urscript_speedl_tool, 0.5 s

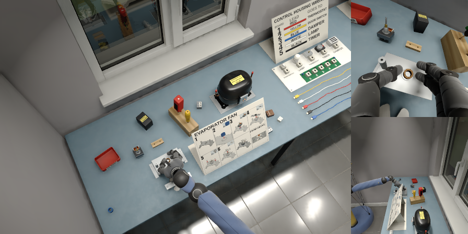R -113 1573 530, -31 73 61, 75 -21 63, 32, tips 0 -28 177, 15 27 179, -15 26 178. Base. Camera 1642, -4 89 45, 100 4 0

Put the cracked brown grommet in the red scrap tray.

speedl(in_tool([-0.004, -0.002, 0.004, 0.00, 0.00, 0.00]), a=5)
rq_move(217)
set_thumb([0.000, 0.013, 0.000])
set_index([0.000, -0.012, -0.002])
set_middle([0.000, -0.009, 0.000])
set_base([0.000, 0.000, 0.000])
